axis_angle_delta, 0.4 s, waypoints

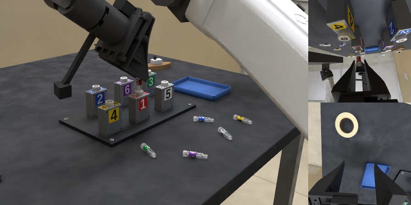R 397 -301 79, 2 0 -100, 1 100 0, 75. L 507 6 98, -22 -79 -58, 96 -27 0, 23. Camera 132 534 295, 50 -78 -36, -84 -55 2

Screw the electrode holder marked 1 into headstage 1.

right position: 0.0 0.0 0.0
left position: 0.2 0.3 -0.7; rotation: 0.04 0.01 1.00 24.8
